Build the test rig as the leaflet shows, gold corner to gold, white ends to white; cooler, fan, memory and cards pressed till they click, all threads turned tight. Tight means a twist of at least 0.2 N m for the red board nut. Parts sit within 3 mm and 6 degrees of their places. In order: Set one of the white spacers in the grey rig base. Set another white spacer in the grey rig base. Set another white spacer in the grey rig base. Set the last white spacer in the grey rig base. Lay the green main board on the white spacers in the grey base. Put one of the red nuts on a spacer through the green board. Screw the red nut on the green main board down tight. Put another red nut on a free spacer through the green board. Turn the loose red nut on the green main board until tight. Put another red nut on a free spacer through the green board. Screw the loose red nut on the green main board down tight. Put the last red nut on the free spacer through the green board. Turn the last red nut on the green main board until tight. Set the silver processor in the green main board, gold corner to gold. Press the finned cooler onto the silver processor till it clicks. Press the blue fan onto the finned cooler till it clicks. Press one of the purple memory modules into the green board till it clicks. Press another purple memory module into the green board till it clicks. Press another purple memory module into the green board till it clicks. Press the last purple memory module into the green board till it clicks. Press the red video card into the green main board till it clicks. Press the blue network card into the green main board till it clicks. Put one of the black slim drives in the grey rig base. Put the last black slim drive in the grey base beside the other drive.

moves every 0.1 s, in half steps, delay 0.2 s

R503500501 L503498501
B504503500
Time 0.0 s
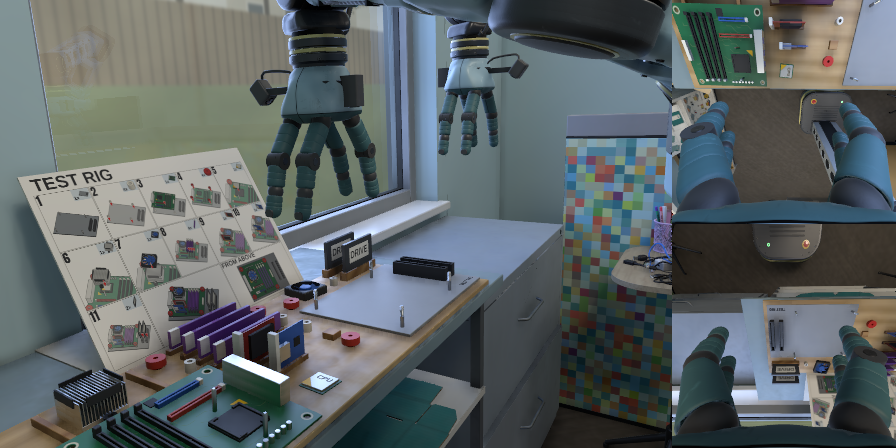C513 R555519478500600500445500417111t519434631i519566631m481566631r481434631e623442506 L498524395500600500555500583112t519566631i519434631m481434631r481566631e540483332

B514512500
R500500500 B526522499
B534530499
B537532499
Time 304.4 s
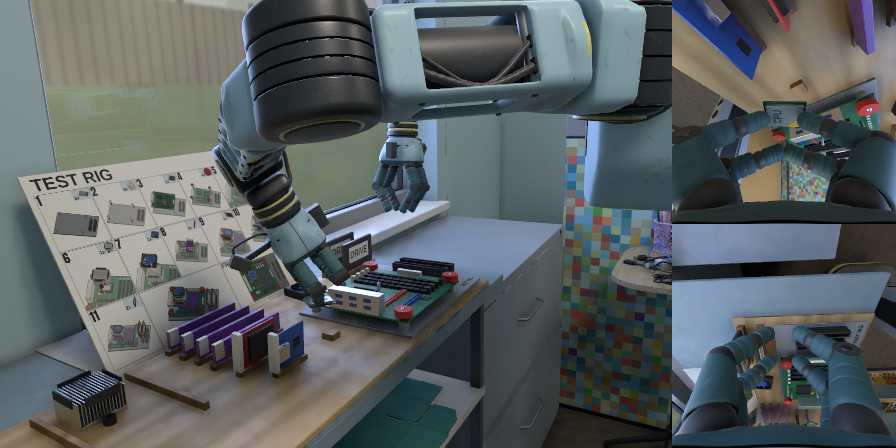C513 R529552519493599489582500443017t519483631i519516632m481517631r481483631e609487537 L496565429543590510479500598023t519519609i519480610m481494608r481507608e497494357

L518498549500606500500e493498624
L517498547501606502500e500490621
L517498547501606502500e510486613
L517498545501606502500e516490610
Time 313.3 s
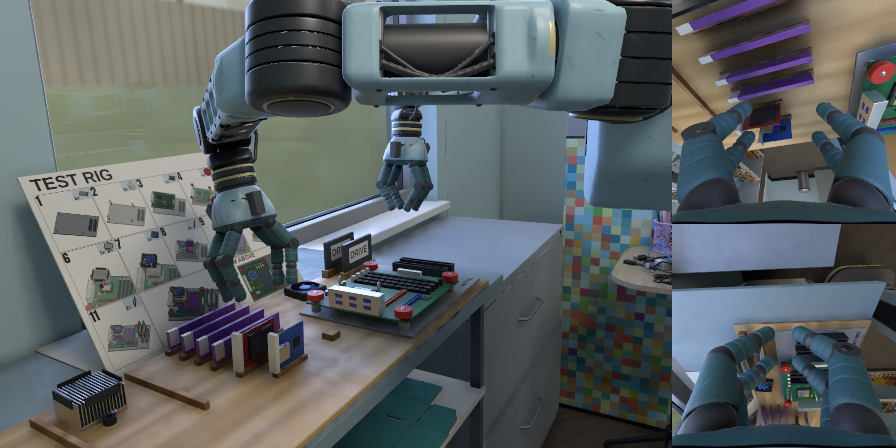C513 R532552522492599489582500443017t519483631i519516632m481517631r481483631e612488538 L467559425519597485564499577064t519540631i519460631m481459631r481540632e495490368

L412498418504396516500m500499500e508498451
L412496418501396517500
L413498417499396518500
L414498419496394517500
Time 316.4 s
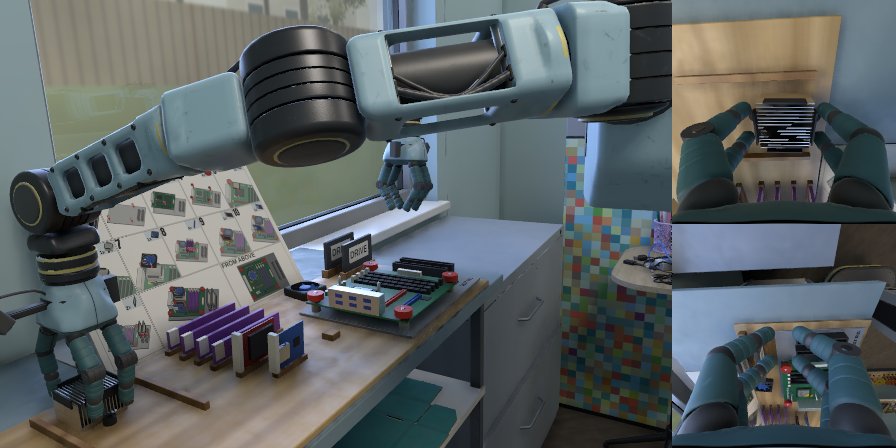C513 R532552522493599489582500443017t519483631i519516632m481517631r481483631e612488538 L428576389500600500419500559068t519542631i519458631m481458631r481542632e496499362

Lt500495500i500505500m500506500r500495500
Lt500489500i500511500m500512500r500489500
Lt500489500m500512500
Lt500499500i500501500m500502500r500499500
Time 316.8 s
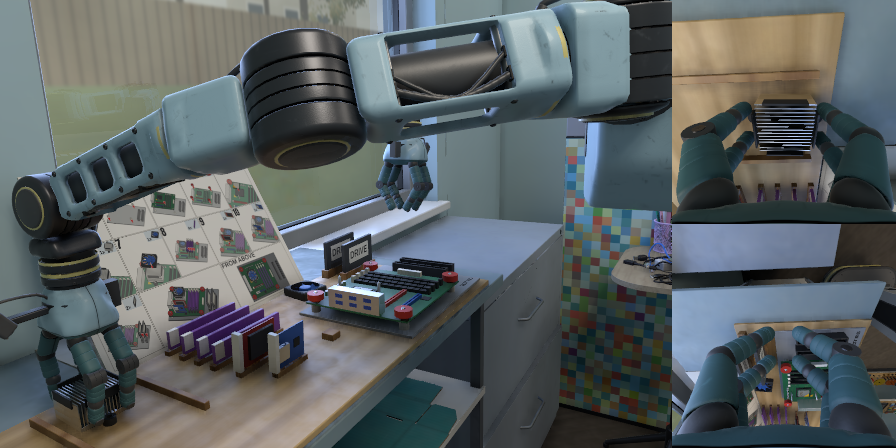C513 R532552522493599489582500443017t519483631i519516632m481517631r481483631e612488538 L428577389500600500419500559061t519538631i519461632m481462631r481539632e496499362

Lt500485496i500525494m500525494r500475494
Lt500468488i500549478m500548478r500452478
Lt500456479i500560460m500559460r500440460
Lt500459480i500558461r500442461
Lm500558461
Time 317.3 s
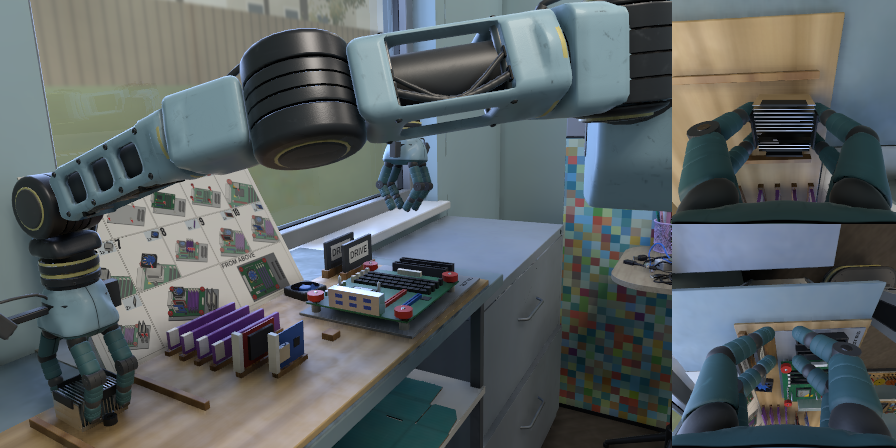C513 R532552522493599489582500443017t519483631i519516632m481517631r481483631e612488538 L428577389500600500419500559049t519532630i519467631m481468631r481532631e496499362

Lt500460481r500443462
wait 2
L502480499
L503460501
L505426502
L512400508
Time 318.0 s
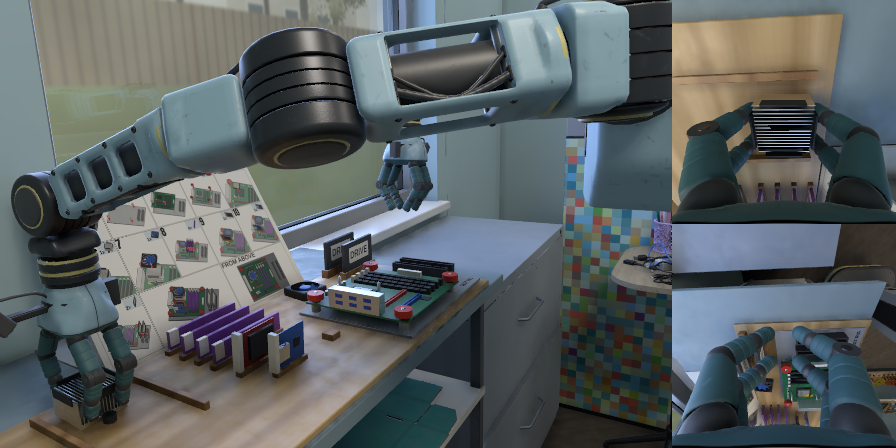C513 R532552522493599489582500443017t519483631i519516632m481517631r481483631e612488538 L428575389500600499419500559048t519532630i519467631m481468631r481532631e496498361

L536404530500498500500e510446468
L564424556
L588456576
L601478588499498498500
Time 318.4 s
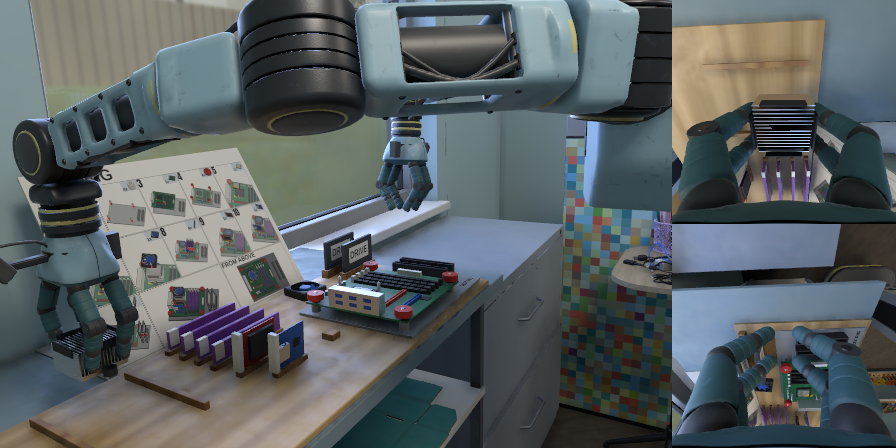C513 R532552522493599489582500443017t519483631i519516632m481517631r481483631e612488538 L434559395499600500419500559048t519532630i519467631m481468631r481532631e498490355

L607490592
L609496595
L609498595502498499500
L609498595e493490525
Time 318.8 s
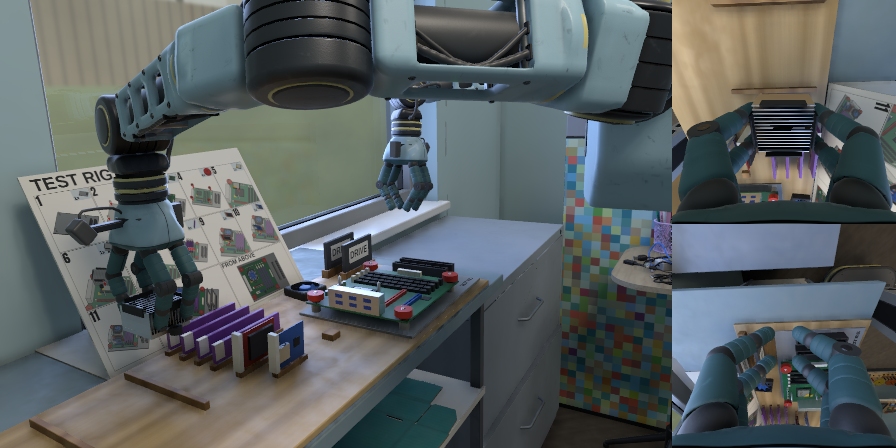C513 R532552522493599489582500443017t519483631i519516632m481517631r481483631e612488538 L448558408499600499419500558048t519532630i519467631m481468631r481532631e499487352

L609498595e491484536
L609498595501498497500
L609498595
L609500595501498497500
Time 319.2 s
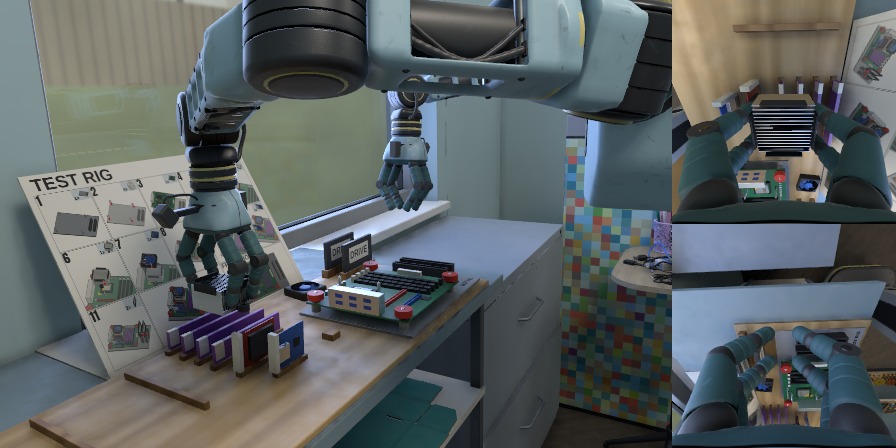C513 R532552522493599489582500443017t519483631i519516632m481517631r481483631e612488538 L465558423499600499418500557048t519532630i519467631m481468631r481532631e498485356

L608500594
L608500594501498497500
L606498594
L606500594500498500500
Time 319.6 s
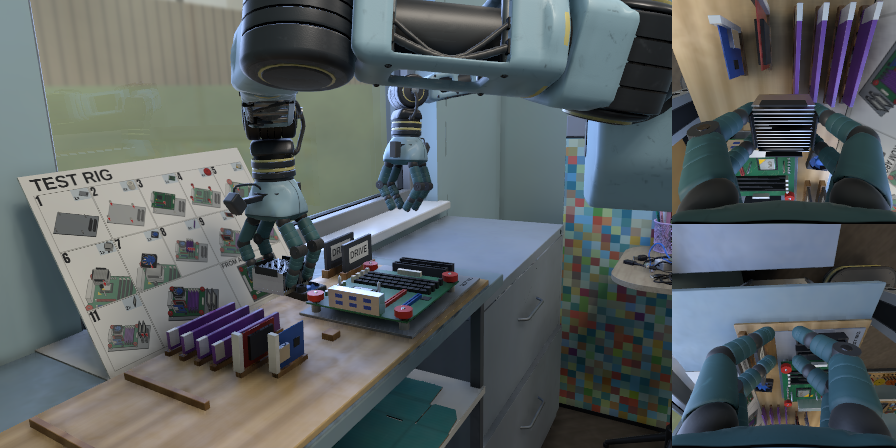C513 R532552522493599489582500443017t519483631i519516632m481517631r481483631e612488538 L483558439500600499417500556048t519532630i519467631m481468631r481532631e496484366

L605502591500498500500e503496596
L599508587e508496592
L577518565502498499500
L553524543
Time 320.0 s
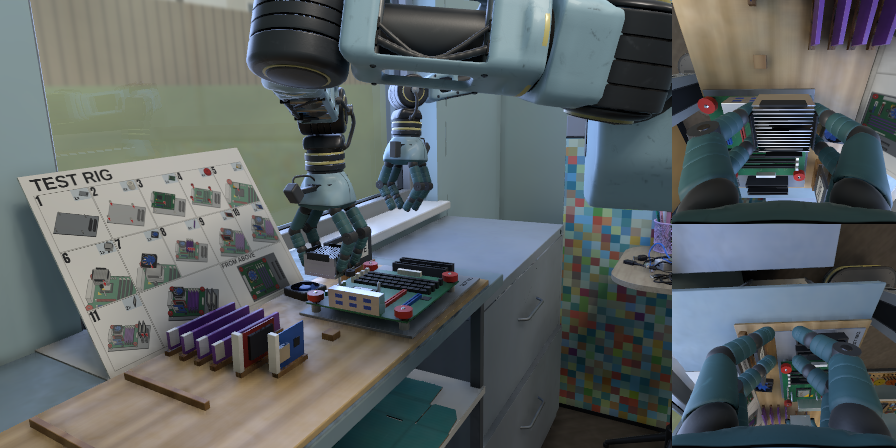C513 R532552522493599489582500443017t519483631i519516632m481517631r481483631e612487538 L499558455499600499417500555048t519532630i519467631m481468631r481532631e496483381

L528520521
hold
hold
hold
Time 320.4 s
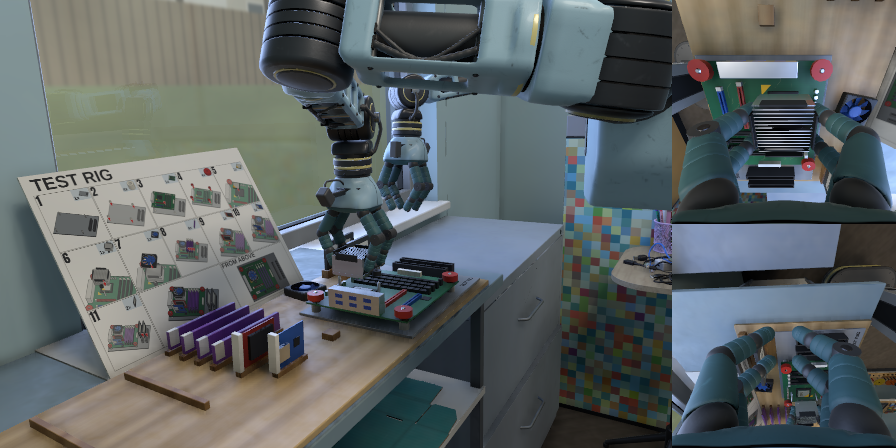C513 R532552522492599489582500443017t519483631i519516632m481517631r481483631e612487538 L506562460500600499416500555048t519532630i519467631m481468631r481532631e497484388

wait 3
L498498496
hold
L498498496
hold
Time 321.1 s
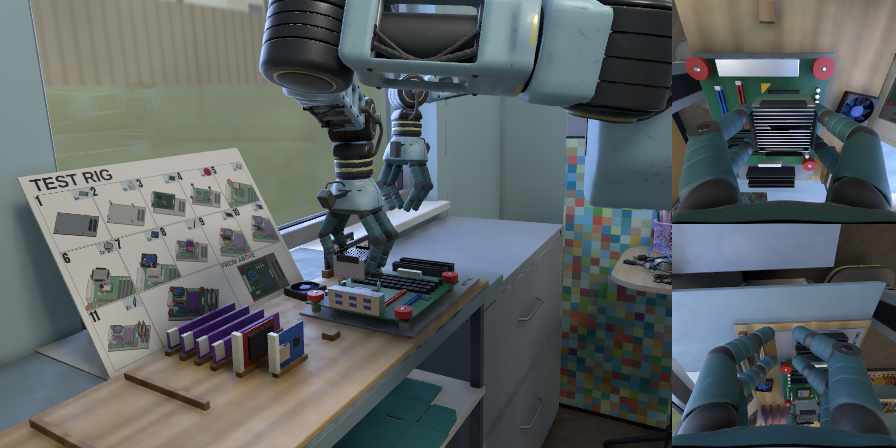C513 R532552522492599489582500443017t519483631i519516632m481517631r481483631e612487538 L506562460500600500416500555048t519532630i519467631m481468631r481532631e497484388

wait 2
L501500497
L504504498
L504508498499502498500t500460483
L504510500
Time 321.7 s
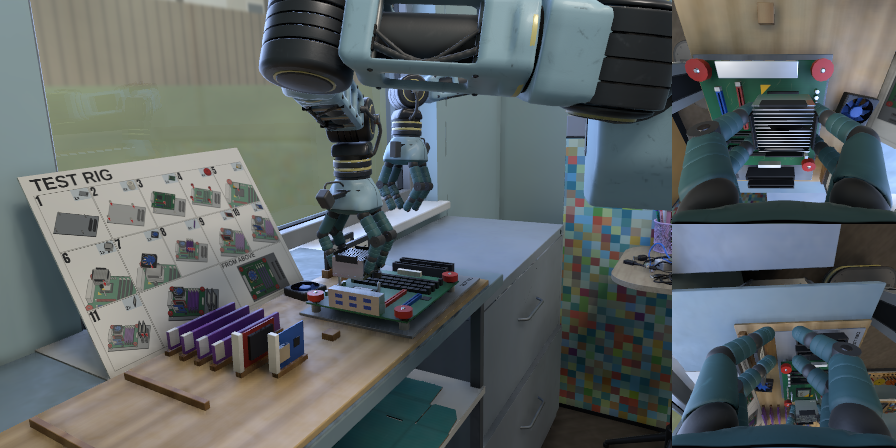C513 R532552522492599489582500443017t519483631i519516632m481517631r481483631e612487538 L506562460500600500416500555048t519532630i519467631m481468631r481532631e497484388

L504510500
L502512499
L501512497
L501512497
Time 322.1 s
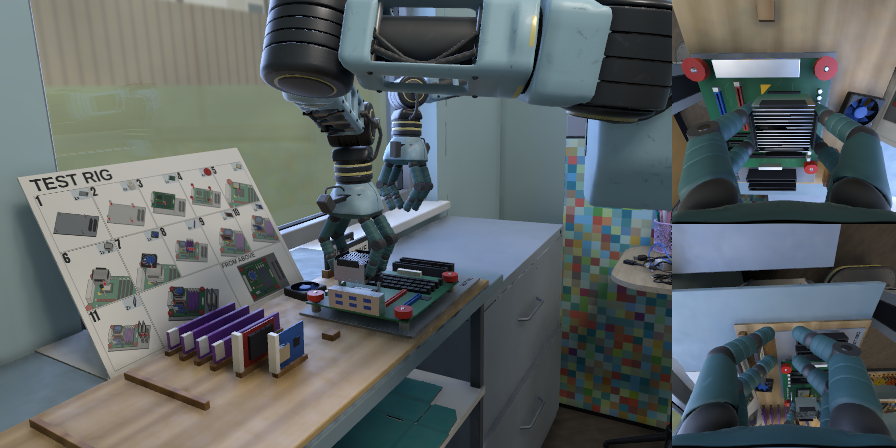C513 R532552522492599489582500443017t519483631i519516632m481517631r481483631e612487538 L506564461501600499417501556048t519532630i519467631m481468631r481533631e497485389

L501512497
L502512499
L502512499
L502512499
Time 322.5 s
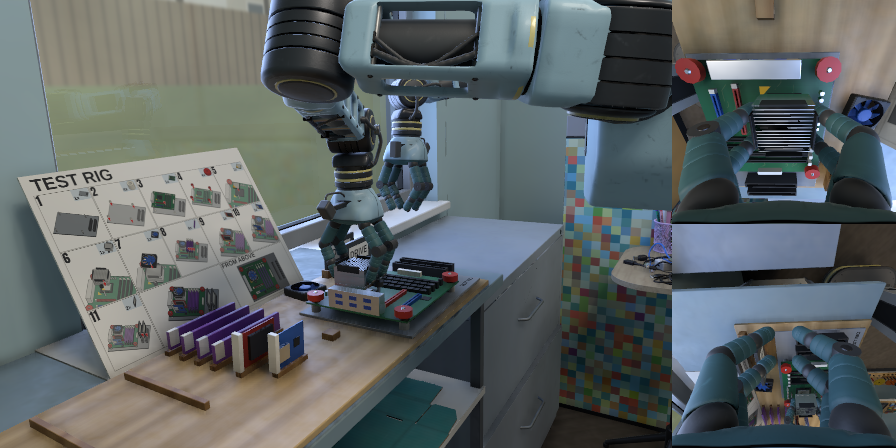C513 R532552522492599489582500443017t519483631i519516632m481517631r481483631e612487538 L506566460501600499417501556048t519532630i519467631m481468631r481533631e497487389

L501512497
L501512497
hold
L501504497
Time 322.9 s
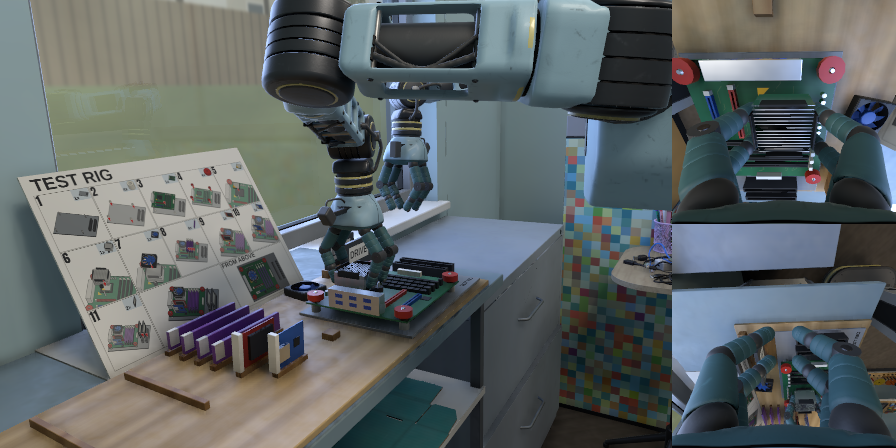C513 R532552522492599489582500443017t519483631i519516632m481517631r481483631e612487538 L506569461501600499417501556048t519532630i519467631m481468631r481532631e497488389

L501498497
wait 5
L502504499m501557460
L502508499
L501512497
L501516497
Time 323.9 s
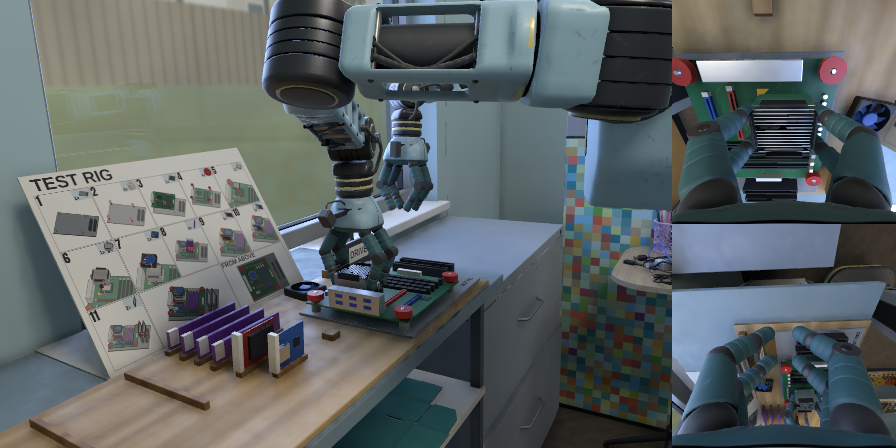C513 R532552522492599489582500443017t519483631i519516632m481517631r481483631e612487538 L506569461501600499417501556048t519532630i519467631m481468630r481533631e497488389

hold
L501516497
Lt499460481m500557462
hold
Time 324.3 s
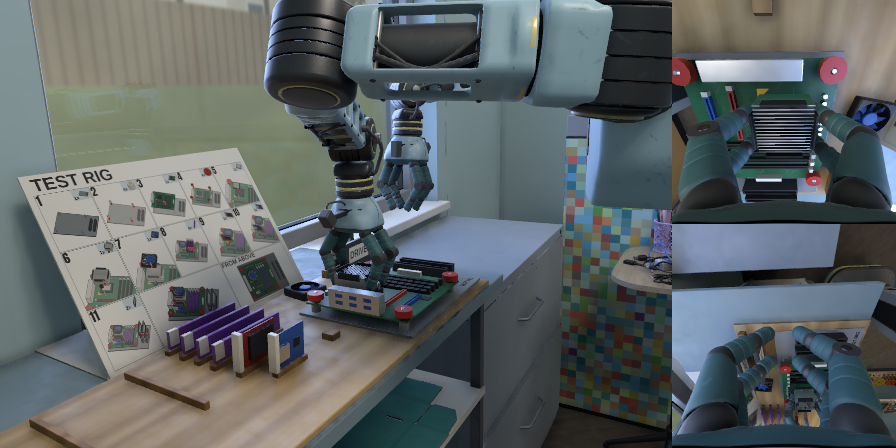C513 R532552522492599489582500443017t519483631i519516632m481517631r481483631e611487538 L506569461500600500417501556048t519532630i519467631m481468630r481533631e497488390

hold
L501518497
L501522497
L501524497
L501526497
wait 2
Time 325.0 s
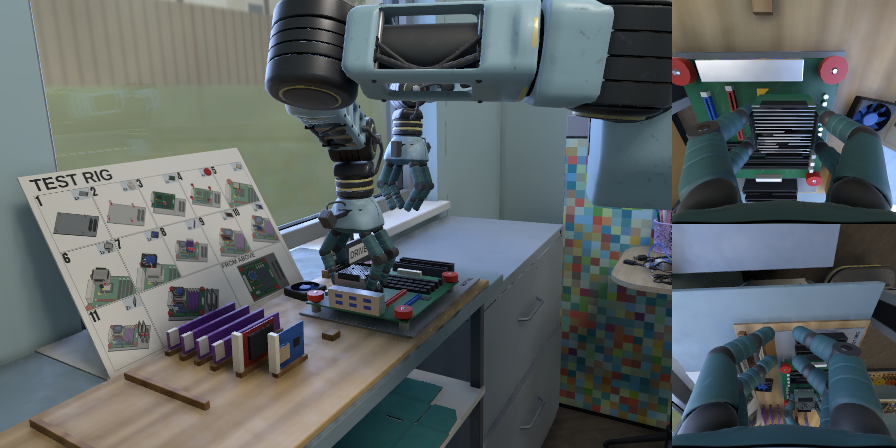C513 R532551522492599489582500443017t519483631i519516632m481517631r481483631e611488538 L506569461500600500417500555048t518532629i519468631m481468630r481533631e497488390

L501512497
L501502497t501468488i500548476m500548476r500452476
L501500497t500488498i500518496m500518496r500481496
Lt500501500i500499500m500499500r500501500
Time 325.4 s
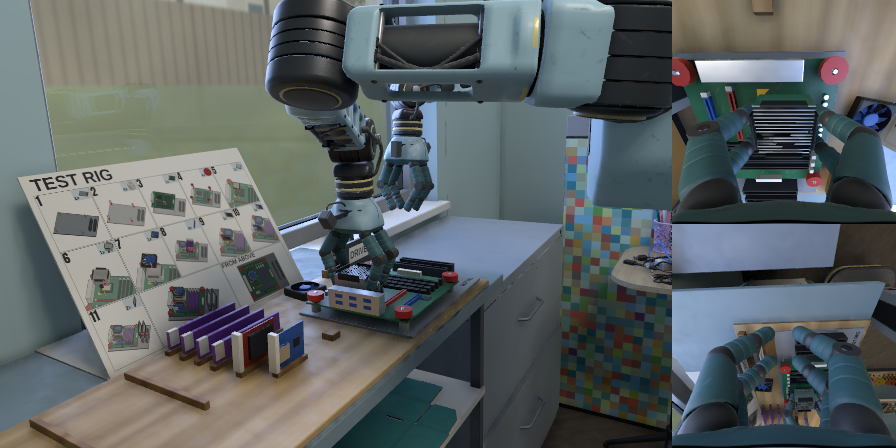C513 R532552522492599489582500443017t519483631i519516632m481517631r481483631e611488538 L506569460501600499417501556049t519532629i519467631m481468630r481533631e497488390

L501500497500500500500t499503500i500497500m500497500r500503500
Lt500505500i500496500m500496500r500505500
Lt500506501i500495500m500495500r500505500
hold
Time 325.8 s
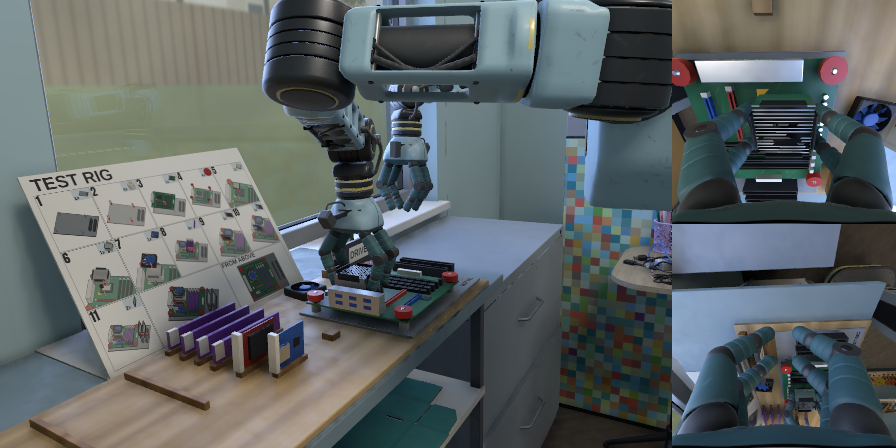C513 R532552522492599489582500443017t519483631i519516632m481517631r481483631e612488538 L506570460501600499417501556057t518536630i519463631m481464630r481537631e497488389

L502498499t500502501i500498500
Lr500501500
hold
hold
R506500504 L501482497
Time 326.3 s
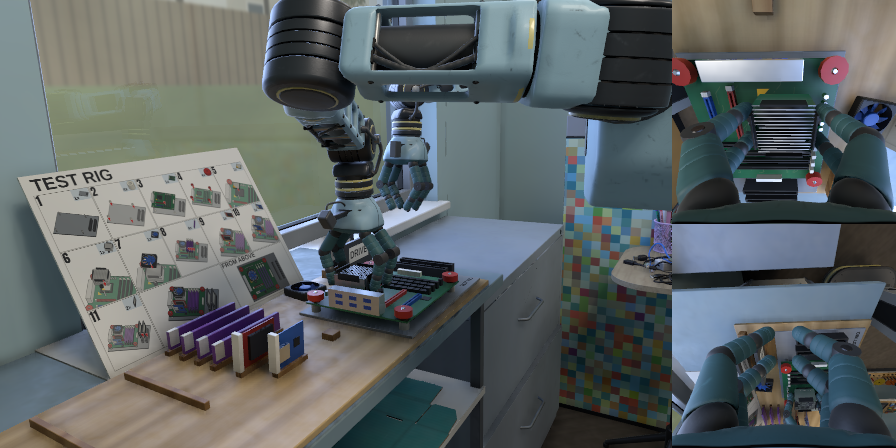C513 R532552522492599489582500443017t519483631i519516632m481517631r481483631e612487538 L506569461501600499417501556063t518540631i519461631m481460630r481539631e497488389

R512500512 L499462498500502500500t500503500i500497500m500498500r500503500
R514498518 L494432502500514500500
R517498519 L487414510500530500500
R512498512 L474426522500556500500r500501500
L464452532500580500500
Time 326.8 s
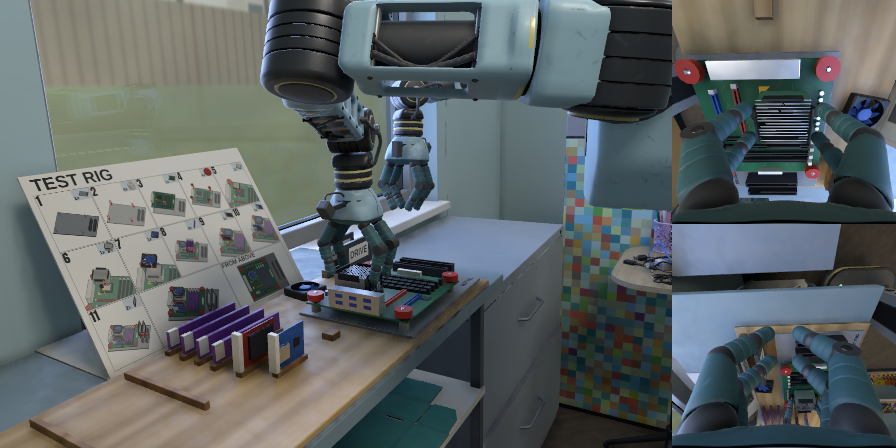C513 R534552525492599489582500443017t519483631i519516632m481517631r481483631e614488539 L505560461501600499421501561068t518542631i519458631m481459630r481542631e497485388

L455478538500598500500
L451492540500604500500
L450498540503606501500
L451500540503608501500
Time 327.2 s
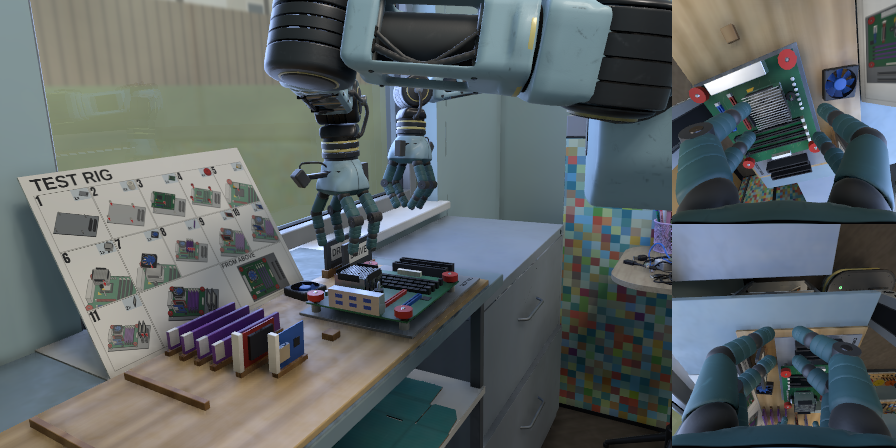C513 R534552526492599489582500443017t519483631i519516632m481517631r481483631e614488539 L500554466501600499453502588068t518542631i519458631m481459630r481542631e498485393

L451500540503608501500
L450502540503608501500
L450506540503608501500
L451518540503604501500
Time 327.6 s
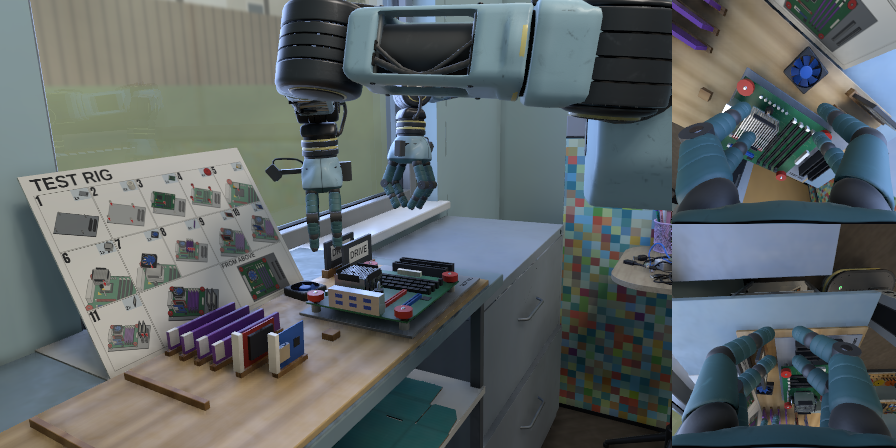C513 R534552526492599489582500443017t519483631i519516632m481517631r481483631e614488539 L491554473501600499512501599068t518542631i519458631m481459630r481542631e501488400

L463552531503582501500
L474582522503558501500
L487588510
L494574502
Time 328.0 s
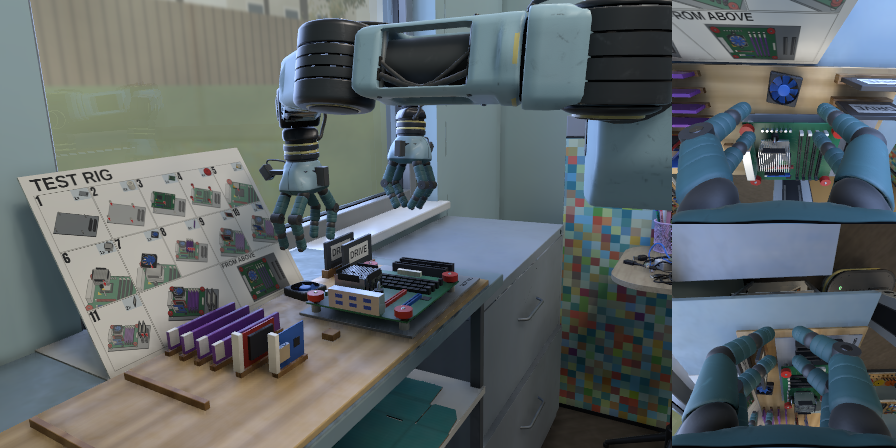C513 R534552526492599489582500443017t519483631i519516632m481517631r481483631e614488539 L484559480501600499562500579068t518542631i519458631m481459630r481542631e504494408

L499546498
L500522496501502502500
hold
hold
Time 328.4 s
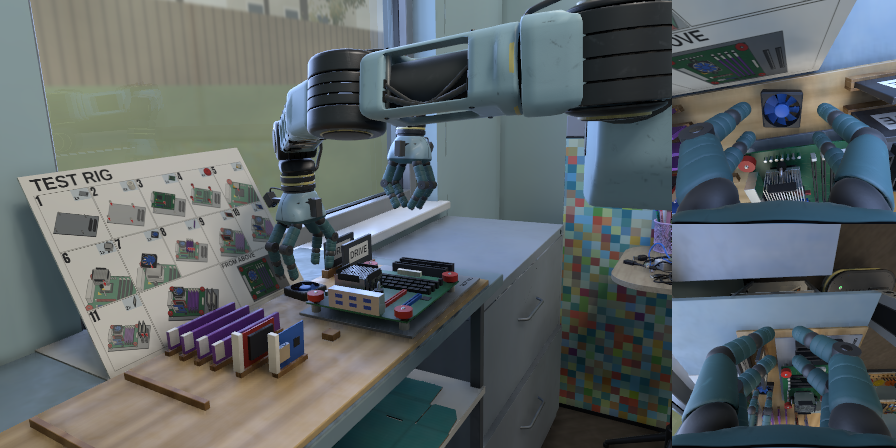C513 R534552526492599489582500443017t519483631i519516632m481517631r481483631e614488539 L482571481500600500569500572068t518542631i519458631m481459630r481542631e506499410

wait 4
R500498496
hold
hold
hold
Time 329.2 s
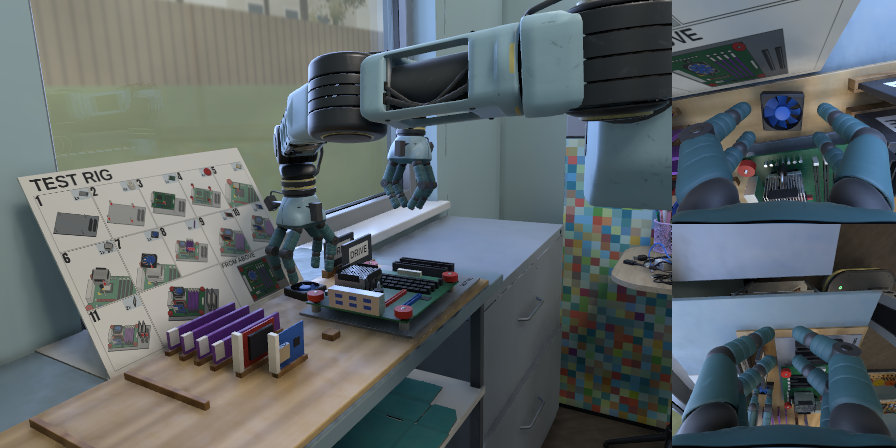C513 R534552526492599489582500443017t519483631i519516632m481517631r481483631e614488539 L482571481500600499569500572068t518542631i519458631m481459630r481542631e506499410

L502508495
L502516495
L501528493503500501500
L501536493
L501534493
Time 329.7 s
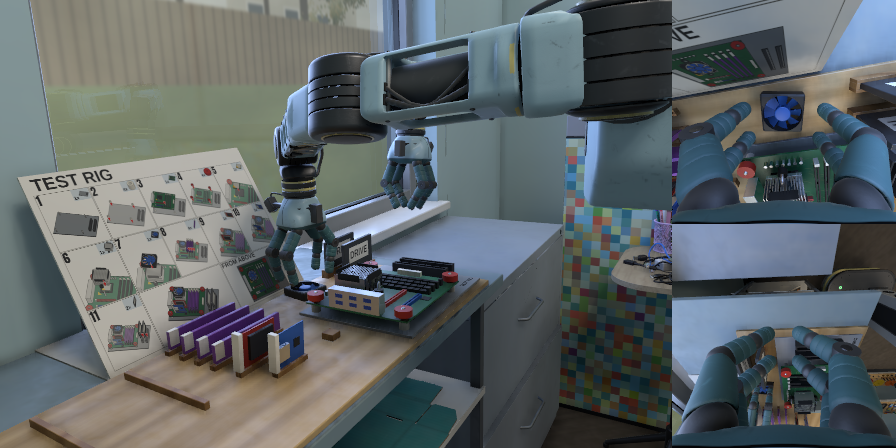C513 R534552526492599489582500443017t519483631i519516632m481517631r481483631e614488539 L483573481500600499569500572068t518542631i519458631m481459630r481542631e506500409

L501528493
L500516496
hold
L501502497
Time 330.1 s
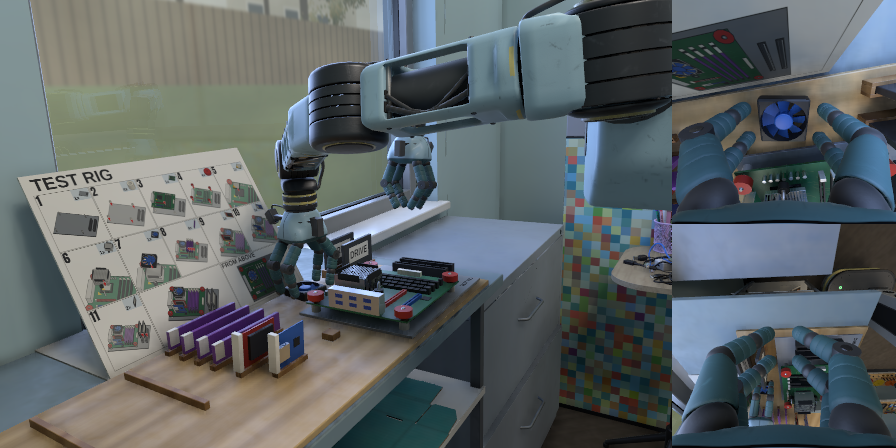C513 R534552526492599489582500443017t519483631i519516632m481517631r481483631e614488539 L483578480500600500569500572068t518542631i519458631m481459630r481542631e506503409

Lt500493500i500506500m500507500r500494500
Lt500487500i500513500m500512500r500488500
Lt500495500i500504500m500504500r500496500
Lt500489499i500518498m500518498r500482498
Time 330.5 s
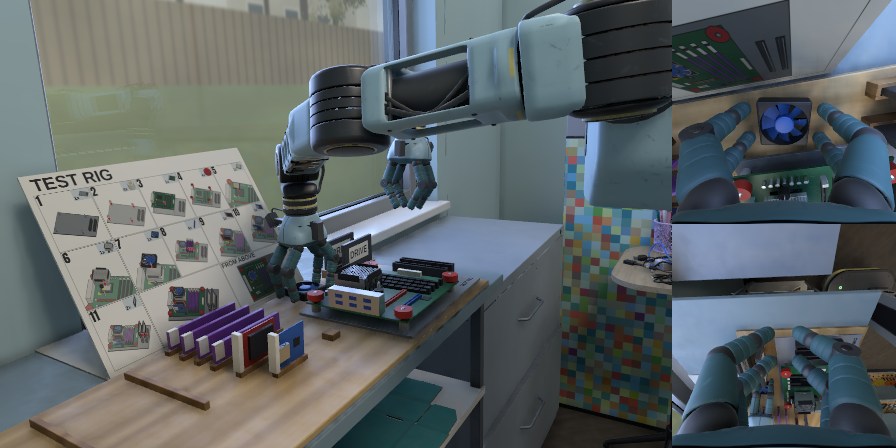C513 R534552526492599489582500443017t519483631i519516632m481517631r481483631e614488539 L482579480500600501569500572063t518539631i519460631m481461631r481540631e506503409

Lt500475493i500539486m500539486r500461486
Lt500461484i500556469m500556469r500445469
Lt500460482i500556466m500556465r500443465
hold
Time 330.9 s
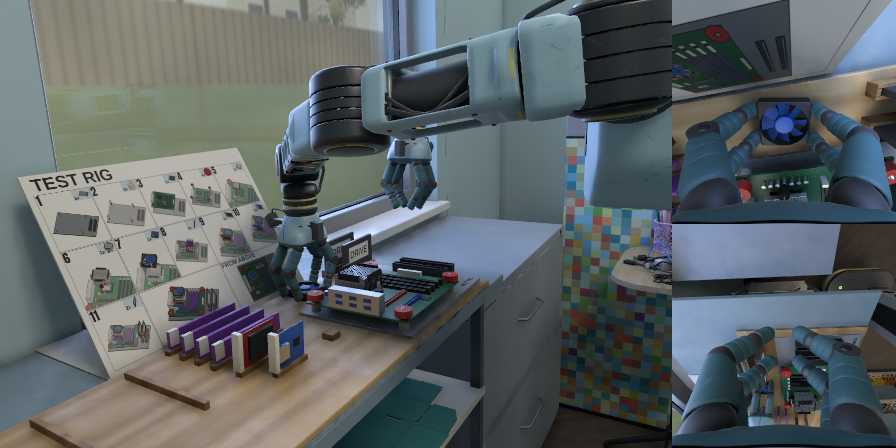C513 R534552526492599489582500443017t519483631i519516632m481517631r481483631e614488539 L482579480500600501569500572050t518533630i519467631m481467631r481533631e506503409

Lr500445466
Li500556465m500556464
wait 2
L501484497
L501464497
L501432497
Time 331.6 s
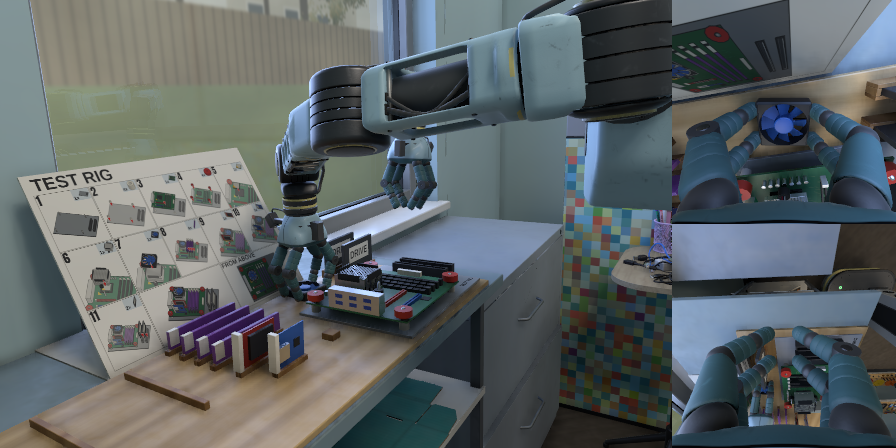C513 R534552526492599489582500443017t519483631i519516632m481517631r481483631e614488539 L482578480500600500569500572048t518532630i519467631m481468631r481532631e506503409

L504406494e488450486
L520396481500496500500e479440470
L541404463499490498500e475440450
L567432442499484498500e471448434
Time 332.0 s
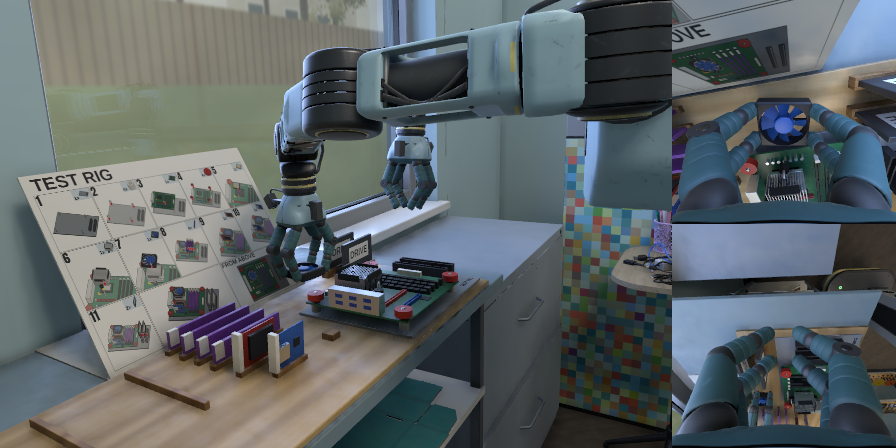C513 R534552526492599489582500443017t519483631i519516632m481517631r481483631e614488539 L484563479499600501568500573048t518532630i519467631m481468631r481532631e503495406

R501500497 L587462427499480498500
L596486419499478498500
L596498419499480498500
L578506433499484498500
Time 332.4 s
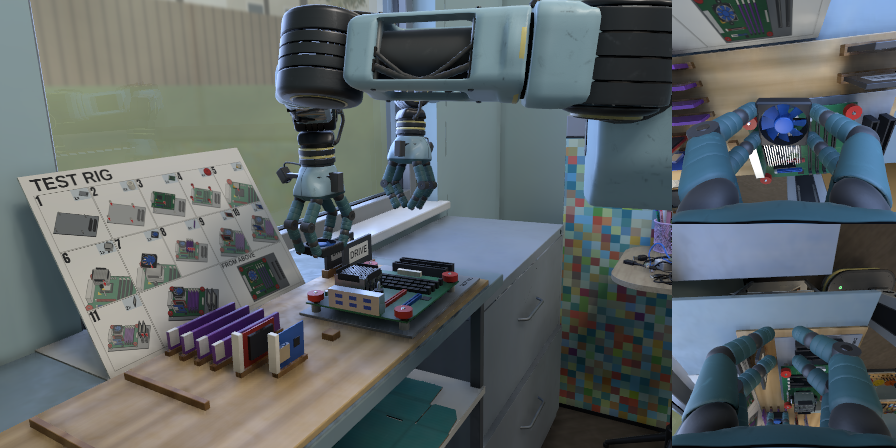C513 R534552526492599489582500443017t519483631i519516632m481517631r481483631e614488539 L495557469499600501561500579048t518532630i519467631m481468631r481532631e498488393

L556512453499488498500
L532512474
L516508487
hold
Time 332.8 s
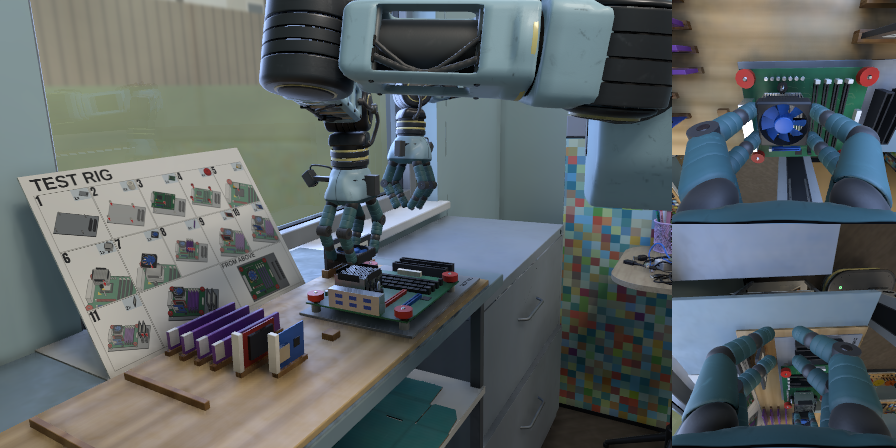C513 R534552526492599489582500443017t519483631i519516632m481517631r481483631e614488539 L506558461499600501555500583048t518532630i519467631m481468631r481532631e497487386

hold
L501498497499500498500
L501498497
hold
hold
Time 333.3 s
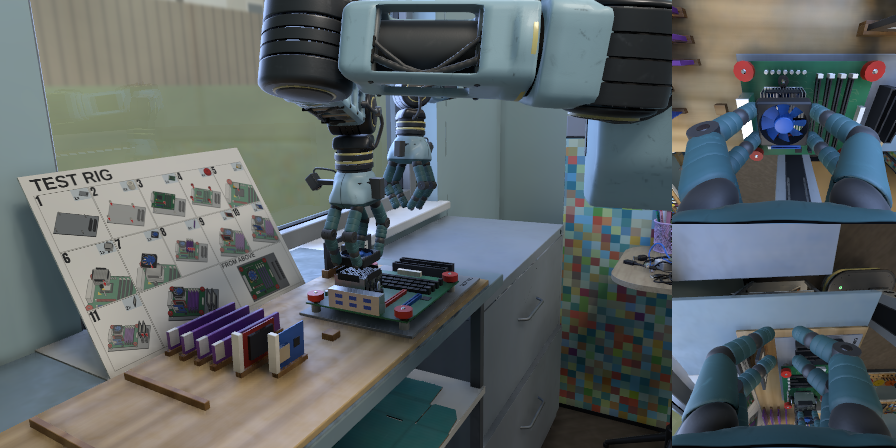C513 R534552526492599489582500443017t519483631i519516632m481517631r481483631e614488539 L506559460500600501555499584048t518532630i519467631m481468631r481532631e497487386

L501502497
L501504497
L501508497499500503500
L503510497
L504512498
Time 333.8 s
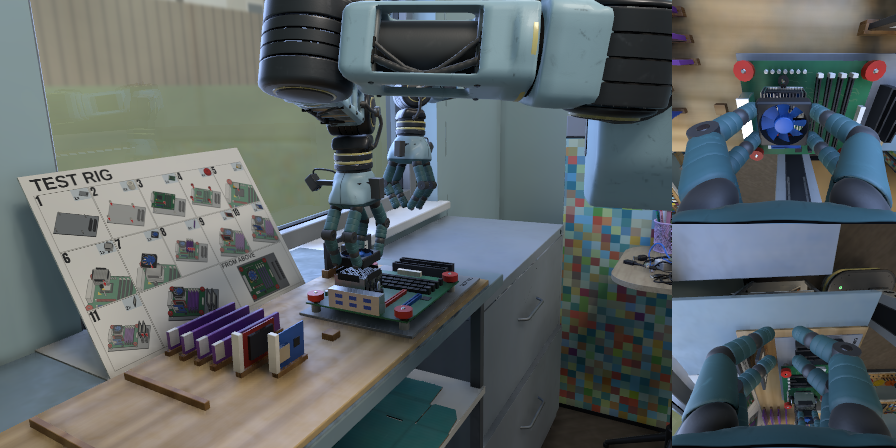C513 R534552526492599489582500443017t519483631i519516632m481517631r481483631e614488539 L506559460500600501555499584048t518532630i519467631m481468631r481532631e497487386

L504512498
L501512497
L501510497
L501508497
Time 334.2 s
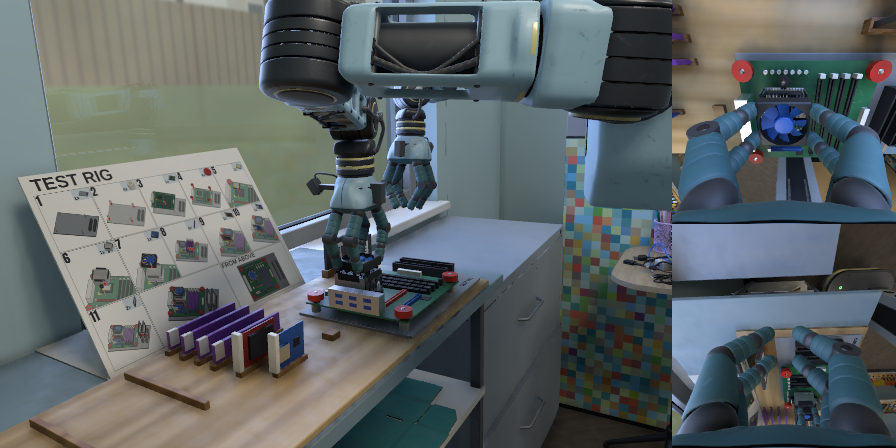C513 R534552526492599489582500443017t519483631i519516632m481517631r481483631e614488539 L507562460499600500555500584048t518532630i519467631m481468631r481532631e497488387

hold
hold
hold
L501504497
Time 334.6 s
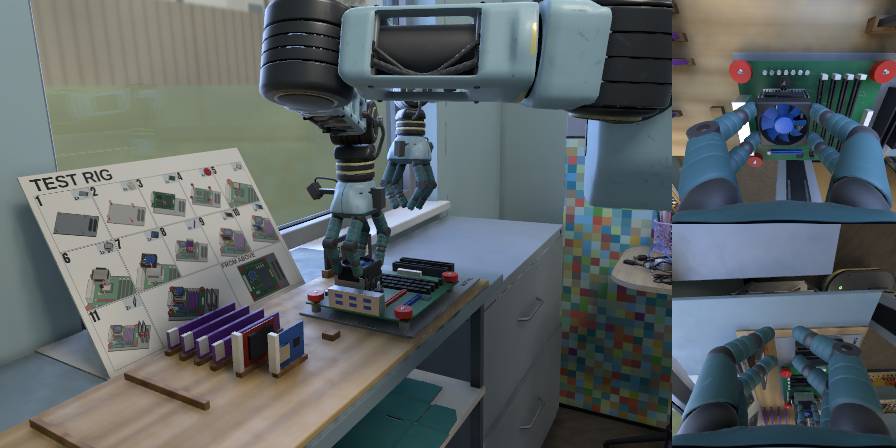C513 R534552526492599489582500443017t519483631i519516632m481517631r481483631e614488539 L506563460499600500555500584048t518532630i519467631m481468631r481532631e497488387

L501510497
L501514497
L501518497
Lt501462484
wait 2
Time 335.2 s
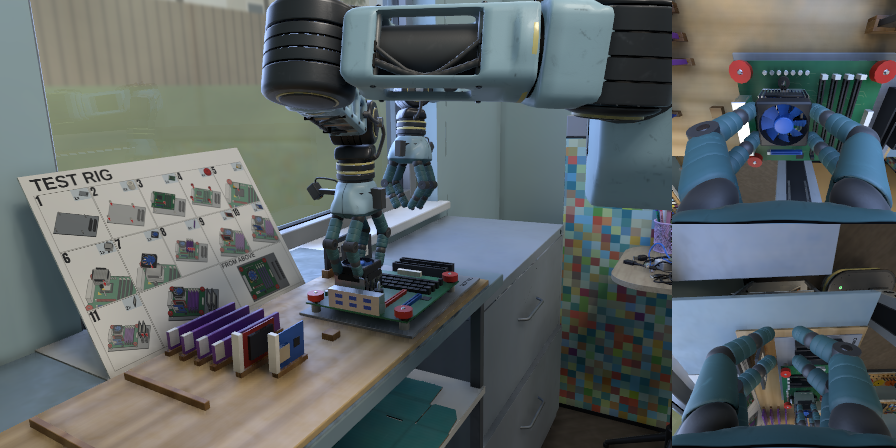C513 R534552525492599489582500443017t519483631i519516632m481517631r481483631e614488539 L506563460499600500555501584048t518532630i519467631m481467631r481532631e497489387

L501520497
L501524497
L501526497
L501530497
hold
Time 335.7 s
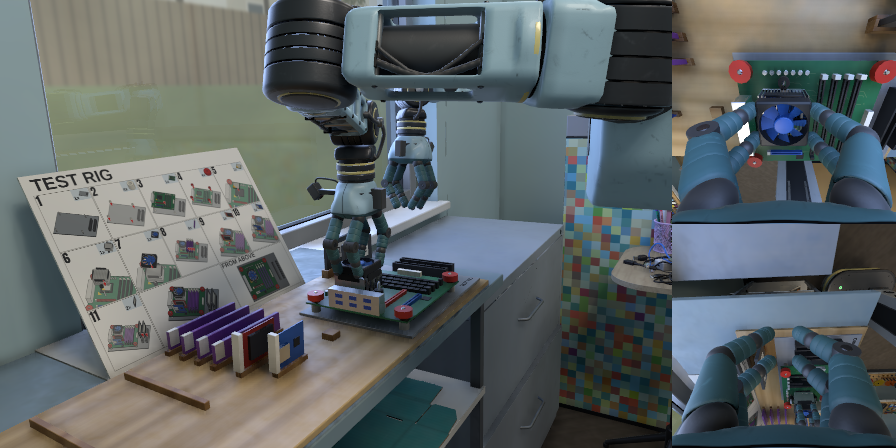C513 R534552525492599489582500443017t519483631i519516632m481517631r481483631e614488539 L507563460499600500555501584048t519531630i519467631m481468631r481532631e497489387

L501530497502500499500
hold
hold
hold
L501532497
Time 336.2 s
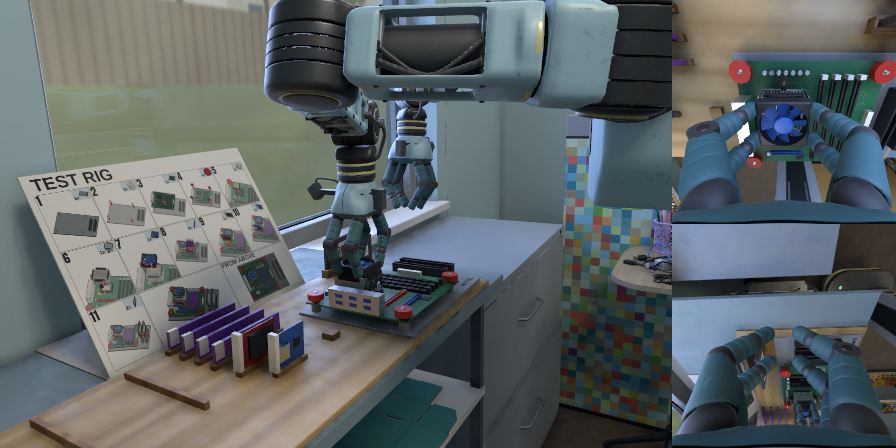C513 R535552525492599489582500443017t519483631i519516632m481517631r481483631e614488539 L507563460498600501555500584048t519531630i519467631m481468630r481532631e497489387

L501534497
hold
hold
L501538497
L501540497
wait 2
L501520497
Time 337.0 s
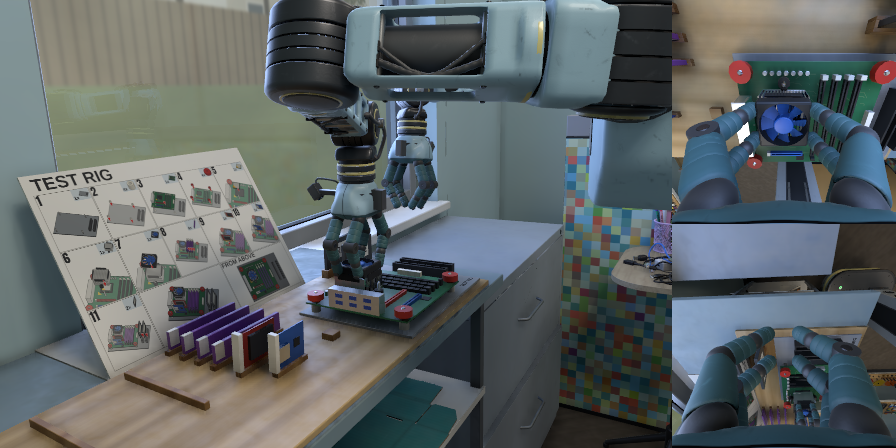C513 R535551525492599489582500443017t519483631i519516632m481517631r481483631e614488539 L506563460498600501555500584048t519531630i519467631m481467630r481532630e497489387

L501502497t500470489i500546478m500546478r500455478
L501500497t500489498i500518496m500518496r500483496
L501500497t500501500i500499500m500499500r500501500
Lt500503500i500497500m500497500r500503500
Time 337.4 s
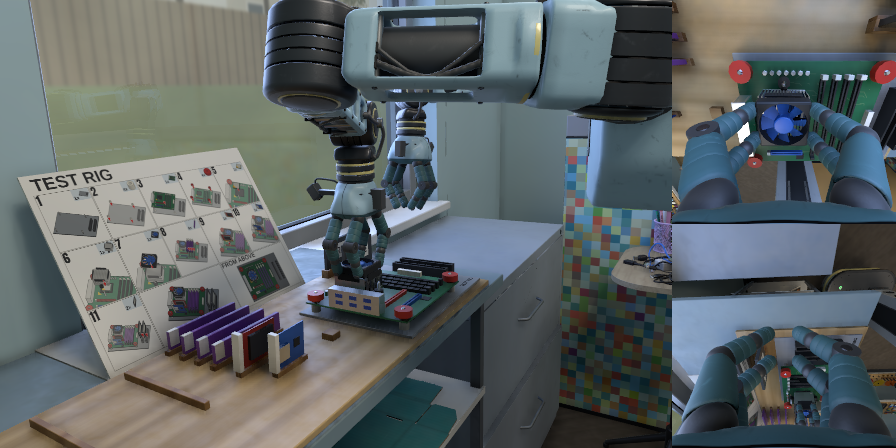C513 R534552526493599489582500443017t519483631i519516632m481517631r481483631e614488539 L506563460499600500555500584049t519532630i519466631m481467630r481533630e497489387

Lt500505500i500495500m500495500r500505500
Lt500506500i500495500m500494500r500506500
Lt500506501i500495501m500494501
Lt500503501i500498501m500497501r500503501
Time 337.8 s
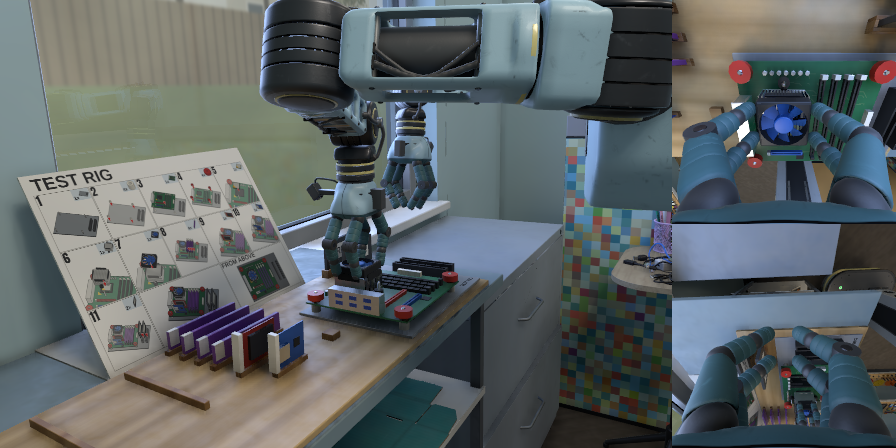C513 R534552526492599489582500443017t519483631i519516632m481517631r481483631e614488539 L506563460499600501555500584059t519537630i519462631m481462630r481537630e496489386

Lm500500501
hold
Li500501500m500501500r500499500
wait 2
R507500506 L502484499
R513500516 L496466495500496500500t500494500i500505500m500506500r500494500
